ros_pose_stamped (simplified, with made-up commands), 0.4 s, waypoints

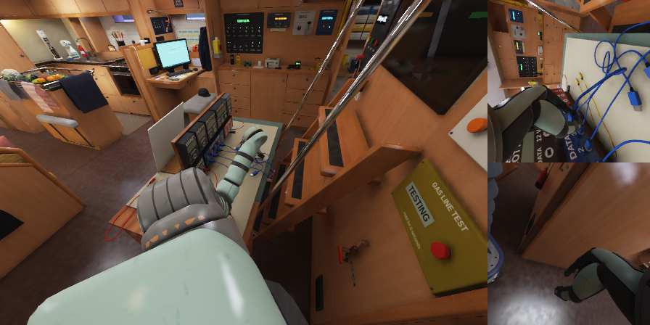R 132 -339 610, 0 0 -100, 99 17 0, 13, tips 13 22 105, 13 57 105, 6 37 62. L 318 659 988, -45 43 -78, -69 -72 0, 4, tips 13 -27 104, 13 -50 105, 6 -37 53. Base. Head 62 42. Camera 47 75 1489, 33 66 -68, 88 -47 -3
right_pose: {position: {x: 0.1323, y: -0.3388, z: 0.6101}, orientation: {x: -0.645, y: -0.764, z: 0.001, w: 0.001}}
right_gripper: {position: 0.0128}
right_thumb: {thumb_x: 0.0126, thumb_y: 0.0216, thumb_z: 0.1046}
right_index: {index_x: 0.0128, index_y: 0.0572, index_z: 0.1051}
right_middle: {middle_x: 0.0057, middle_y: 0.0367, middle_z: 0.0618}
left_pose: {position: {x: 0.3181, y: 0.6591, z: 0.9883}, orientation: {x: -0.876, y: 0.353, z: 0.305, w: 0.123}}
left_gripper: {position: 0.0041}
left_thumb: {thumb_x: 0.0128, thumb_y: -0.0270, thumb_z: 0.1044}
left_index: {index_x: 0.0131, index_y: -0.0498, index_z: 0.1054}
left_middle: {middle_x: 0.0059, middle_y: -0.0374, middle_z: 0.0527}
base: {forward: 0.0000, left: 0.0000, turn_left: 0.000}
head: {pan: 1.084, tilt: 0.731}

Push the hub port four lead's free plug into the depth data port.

right_pose: {position: {x: 0.1321, y: -0.3388, z: 0.6104}, orientation: {x: -0.645, y: -0.764, z: 0.000, w: 0.000}}
right_thumb: {thumb_x: 0.0125, thumb_y: 0.0209, thumb_z: 0.1046}
right_index: {index_x: 0.0125, index_y: 0.0573, index_z: 0.1056}
right_middle: {middle_x: 0.0056, middle_y: 0.0367, middle_z: 0.0619}
left_pose: {position: {x: 0.2211, y: 0.6876, z: 1.0242}, orientation: {x: -0.865, y: 0.322, z: 0.352, w: 0.153}}
left_gripper: {position: 0.0000}
left_thumb: {thumb_x: 0.0146, thumb_y: -0.0430, thumb_z: 0.0993}
left_index: {index_x: 0.0161, index_y: -0.0336, index_z: 0.0992}
left_middle: {middle_x: 0.0058, middle_y: -0.0375, middle_z: 0.0526}
base: {forward: 0.0001, left: 0.0001, turn_left: 0.000}
